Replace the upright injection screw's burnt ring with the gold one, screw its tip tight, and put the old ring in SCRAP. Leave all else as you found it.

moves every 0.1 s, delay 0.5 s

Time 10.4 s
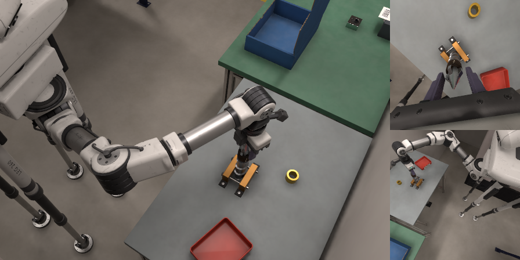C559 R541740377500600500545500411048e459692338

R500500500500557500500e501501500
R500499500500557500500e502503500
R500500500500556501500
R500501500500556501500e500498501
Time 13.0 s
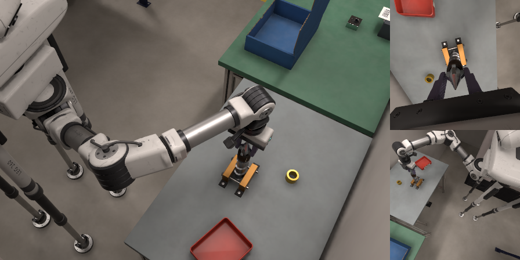C559 R541740377500600500411500545039e459690339

R501499499500447499500
R501499499501447499500
R501499499501447499500
R500499499501448499500
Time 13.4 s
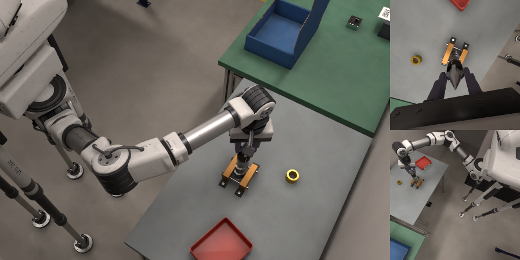C559 R541740377500600500401500485039e460693338

R500500498501448499500
R500500498501447499500e502512497
R500500498501447500500
R500500498501448500500
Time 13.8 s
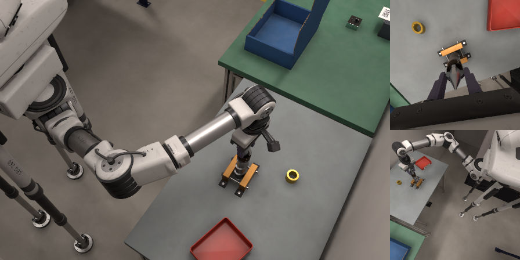C559 R541740377499600500440499420038e461696337

R500500498501448500500e500497500
R500500498501447500500
R500500498501447501500
R500500498501448501500
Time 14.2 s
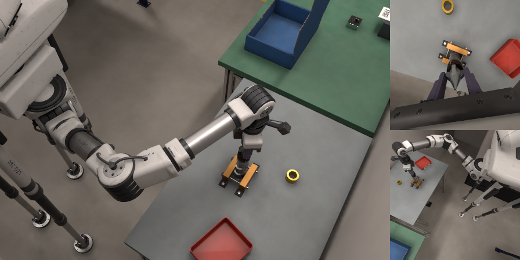C559 R541740378500600499523499403038e462701336

R501500498500448500500e501500501
R501500498500448500500e499491502
R501499498500448500500
R501499498500447500500
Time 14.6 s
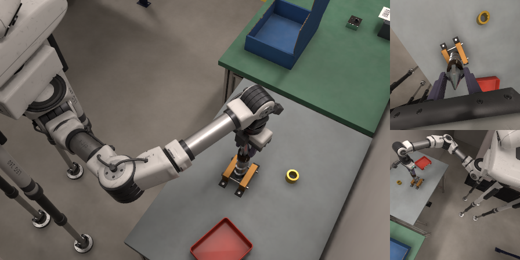C559 R541740378501600500585499447038e462702336

R501499498500447500500
R501499498500448500500e499499500
R501499498500448500500e498492501
R501499498501447499500
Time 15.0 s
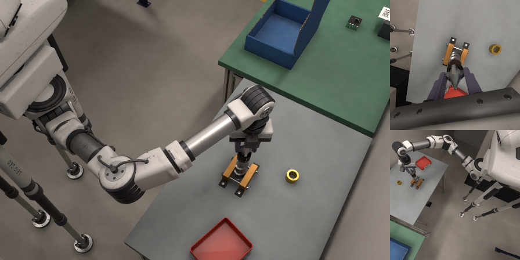C559 R541740378500600500598500520038e462701336

R501499498501450499500
R501500498501458500500
R501500498500470500500
R501500498500485499500
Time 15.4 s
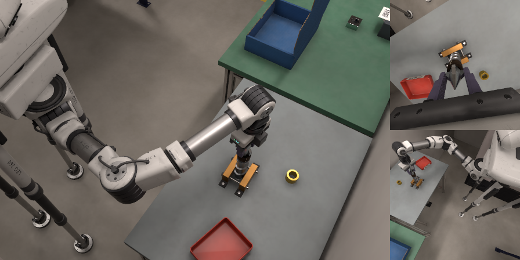C559 R541740378500600500556500583038e462701336

R501500498500495499500
hold
hold
R500500500500500500500
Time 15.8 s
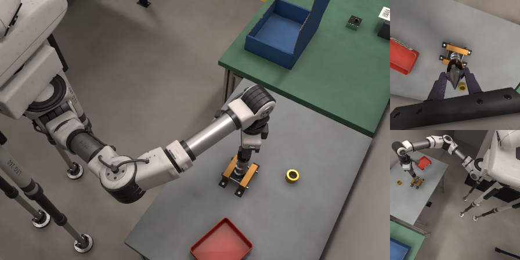C559 R541740378499600500498500600038e463702336

hold
hold
hold
R500500499500500500510
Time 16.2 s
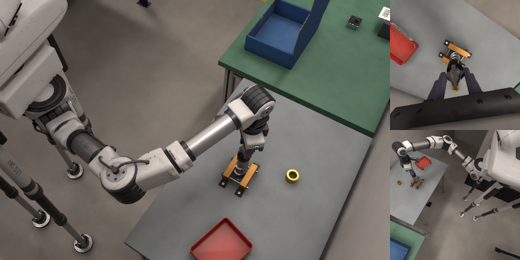C559 R541740378500600500484500599038e463703336

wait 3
R500500500
hold
R500500501500503500500
R501500500500515500500
R501500499500529500500
R500500499500543500500
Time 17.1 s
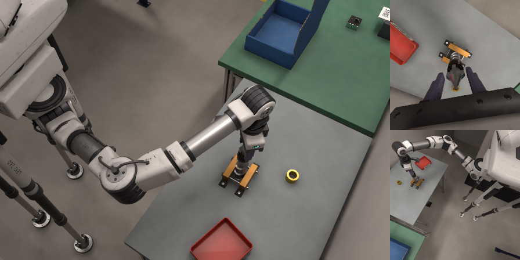C559 R541740377500600500484500599048e463703336

R500500499500552500500
R500499500500556500500
R500500500500557500500
R500500500499556500500
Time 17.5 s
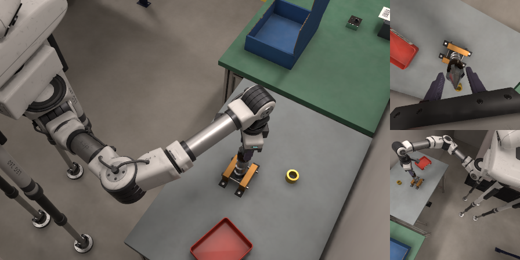C559 R541740377500600500505500600048e463702336

R500500500499556500500
R500500500500557500500
R500500500500557500500
R500500500500557500500
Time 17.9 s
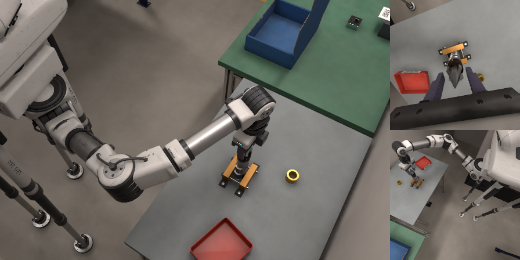C559 R541740377500600500568500573048e462700336

R500500500500556500500
R500500500500556500500
R500500500500557500500
R500499500499557501500e500497502
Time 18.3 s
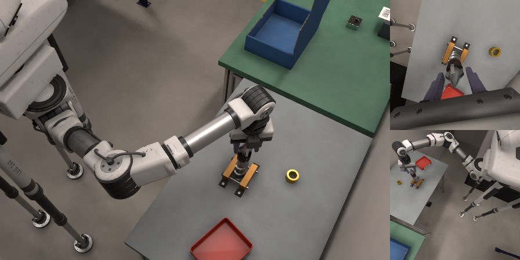C559 R541740377500600500599500488048e460695337

R500500500499556501500
R500500500500556500500e500500500
R500500500500557500500e500503498
R500500500499557500500
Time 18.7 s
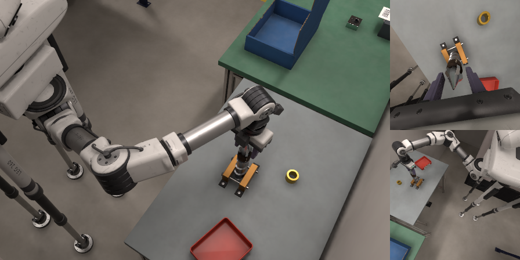C559 R541740377500600500558500419048e459690338

R500500500499557500500e501501500
R500500500499556500500e501504499
R500500500500556500500
R500500501500557500500e501499501
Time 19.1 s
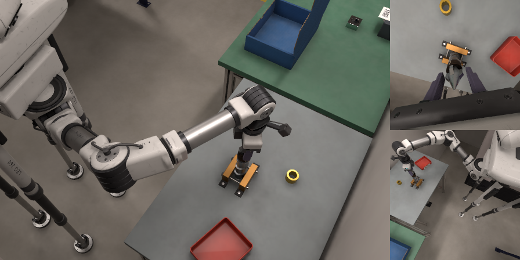C559 R541740377500600500489500401048e459690338

R500500500499557500500e501502500
R500500500499557501500
R500500500500554500500
R500499500500546500500
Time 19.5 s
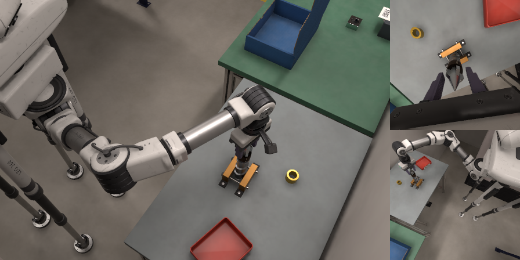C559 R541740377500600500413500450048e459690338

R499500499500534500500
R500500500500518500500
R500501500500506500500
hold
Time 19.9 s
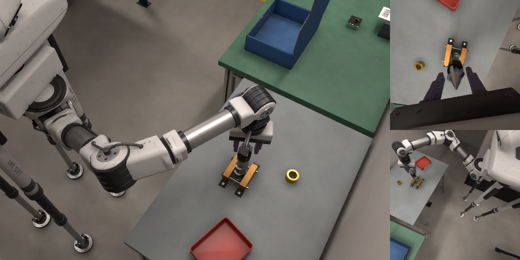C559 R541740377500600500402500521048e459690339

R500500500
R500500500500500500460
R500500500500500500460
R500500500500500500460
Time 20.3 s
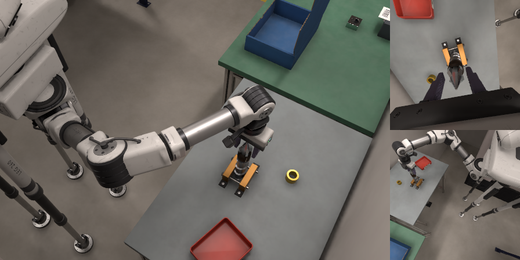C559 R541740377500600500419500559048e458686340

R500500500500500500460
R502500499500500500467
hold
R502500499500497500500
R502499499500485500500
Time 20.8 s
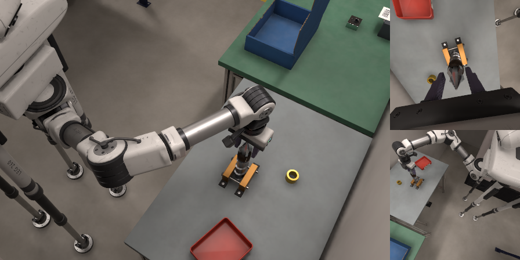C559 R541740377500600500419500559039e458686340

R502499499500471499500
R502499499500458499500
R502499499501448499500
R502499499501444499500
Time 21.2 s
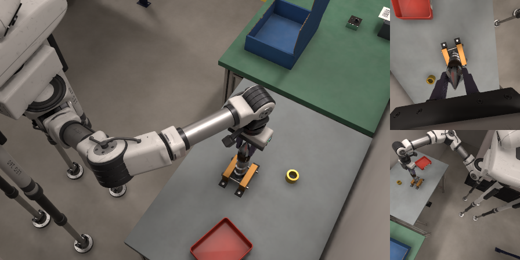C559 R541740377500600500419500559032e458686340

R501499499501443499500
R501499499501443499500
R501499499501443499500
R501499500501443499500
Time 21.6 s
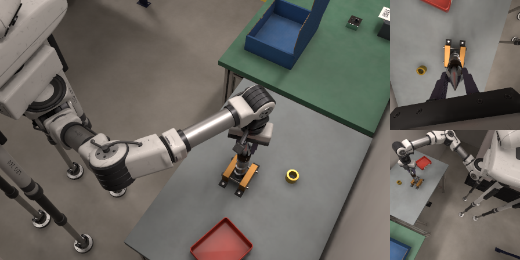C559 R541740377500600500400500504032e459690339

R501499499501443499500
R500499499501443499500
R500499499501444499500
R500499499501444500500
